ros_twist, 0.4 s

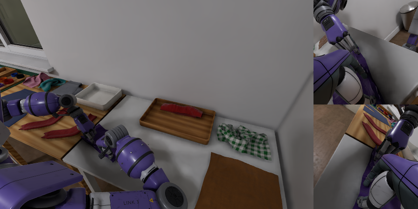R 399 -40 806, 1 1 -100, 25 97 1, 15, tips 15 26 124, 15 68 125, 6 43 72, -10 41 64. L 441 109 808, 0 -1 -100, 25 97 -1, 26, tips 15 -18 124, 15 -76 126, 6 -43 72, -10 -41 64. Base. Camera 71 -467 1468, 72 34 -61, 41 -91 -3

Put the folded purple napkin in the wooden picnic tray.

right_twist: {linear: {x: 0.007, y: -0.015, z: 0.054}, angular: {x: 0.00, y: 0.00, z: 0.00}}
right_gripper: {position: 0.044}
right_thumb: {thumb_x: 0.000, thumb_y: -0.046, thumb_z: 0.000}
right_index: {index_x: 0.001, index_y: 0.046, index_z: 0.000}
right_middle: {middle_x: 0.001, middle_y: 0.000, middle_z: 0.006}
right_ring: {ring_x: 0.000, ring_y: 0.000, ring_z: 0.000}
left_twist: {linear: {x: 0.005, y: 0.005, z: 0.052}, angular: {x: 0.00, y: 0.00, z: 0.00}}
left_gripper: {position: 0.046}
left_thumb: {thumb_x: -0.003, thumb_y: 0.059, thumb_z: 0.004}
left_index: {index_x: -0.003, index_y: -0.054, index_z: 0.003}
left_middle: {middle_x: 0.000, middle_y: -0.002, middle_z: 0.009}
left_ring: {ring_x: 0.000, ring_y: 0.000, ring_z: 0.008}
cmd_vel: {linear: {x: 0.000, y: 0.000}, angular: {z: 0.000}}
